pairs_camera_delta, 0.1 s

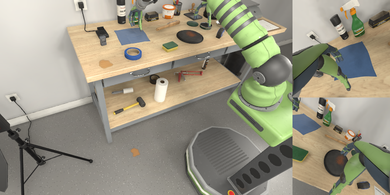R 370 -502 1126, -6 68 74, -44 -68 59, 118, tips 15 -28 141, 23 110 144, 6 110 144. L -63 -477 1153, -5 68 73, 62 60 -51, 78, tips 15 8 144, 23 -85 144, 6 -86 144. Camera 1545, 6 -68 -74

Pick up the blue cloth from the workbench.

L: position x=-10 y=+4 z=+66 rotation rx=+0.4 ry=-0.2 rz=+0.2 grip=-1 thumb thumb_x=+0 thumb_y=-2 thumb_z=+0 index index_x=+0 index_y=-1 index_z=+0 middle middle_x=+0 middle_y=+0 middle_z=+0
